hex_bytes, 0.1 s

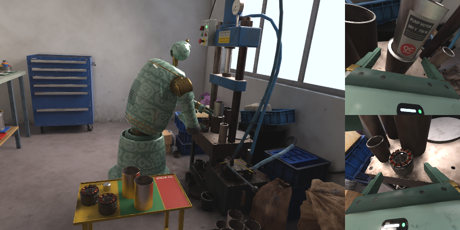R 263 624 1880, 71 50 50, 58 -1 -82, 110. L 370 527 1943, 89 35 -28, -27 -7 -96, 110. Base. Camera 1141, 1 28 96, 100 -5 0

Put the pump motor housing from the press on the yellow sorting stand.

8008008008008008000008EA81F79182385385E000800800800
